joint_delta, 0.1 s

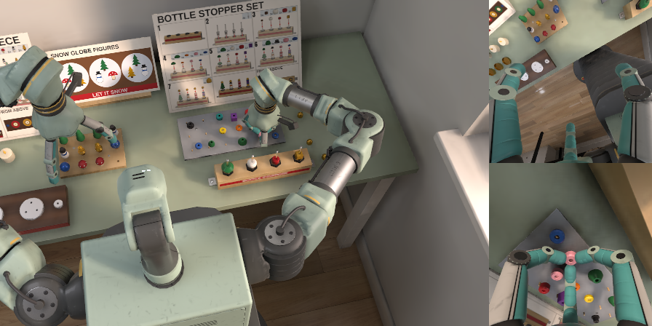R joints 76 51 -91 94 -128 94 86, 505 -315 16, 0 0 -100, -35 94 0, 15, tips 0 -16 132, 14 8 132, -12 7 132. L joints 119 38 -78 117 -103 131 -51, 351 152 375, 0 0 -100, 0 -100 0, 142, tips 0 82 147, 71 -41 147, -71 -41 147. Torso joints 349. Base. Camera -248 -54 1315, 45 -13 -88, -22 -98 3

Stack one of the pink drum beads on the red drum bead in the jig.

R505502500503501505498485t500502499i496498497m504499498 B500500500
